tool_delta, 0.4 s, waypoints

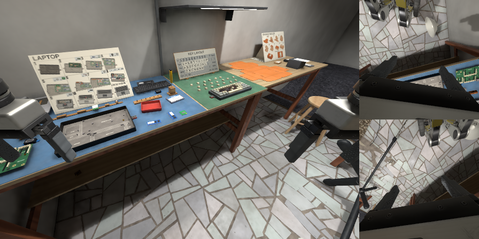R 291 227 163, 0 100 0, -100 0 0, 110. L -288 227 164, 0 100 0, -100 0 1, 110. Base. Head 0 39. Camera 423, 0 63 78, 100 0 0

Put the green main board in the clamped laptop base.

R499501500500500500500 L501501500500500500500 B532500517 E500500
